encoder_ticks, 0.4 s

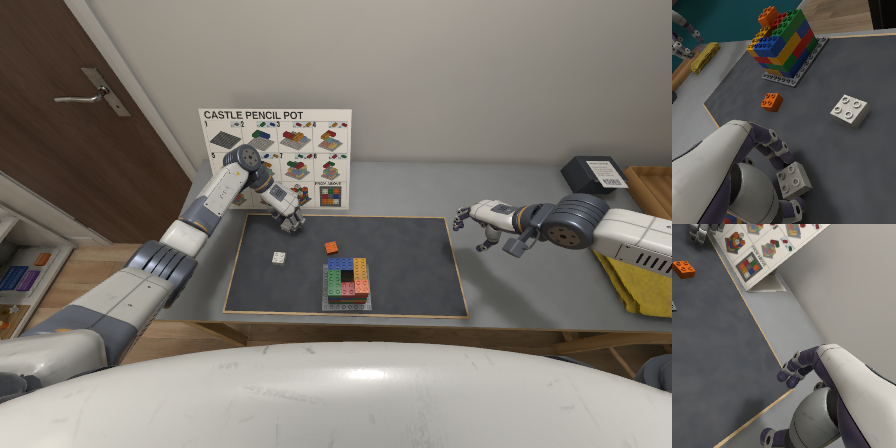R joints 57 86 -88 121 60 -29 17, 426 -337 142, 0 -1 -100, 87 49 0, 55, tips 15 12 124, 23 81 126, 6 81 126, -10 40 66, -21 39 59. L joints 40 16 -33 58 -111 94 81, 543 138 34, 0 0 -100, 45 89 0, 39, tips 15 -19 125, 24 -73 125, 6 -73 125, -10 -40 66, -22 -39 60. Torso joints 760. Base. Head -1 58. Camera 119 -1 697, 53 -1 -85, -2 -100 0
2694,3031,1051,3420,2726,1720,2244,55,15,12,124,23,81,126,6,81,126,-10,40,66,-21,39,59,2503,2233,1669,2704,781,3114,2969,39,15,-19,125,24,-73,125,6,-73,125,-10,-40,66,-22,-39,60,760,0,0,2048,2035,2707

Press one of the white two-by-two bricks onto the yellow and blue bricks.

2694,3031,1051,3420,2727,1719,2244,55,15,11,124,24,82,126,6,81,126,-10,40,66,-21,39,60,2503,2231,1667,2697,780,3109,2964,14,15,-27,125,24,-64,125,6,-64,126,-10,-40,66,-21,-39,59,760,0,0,2048,2035,2706
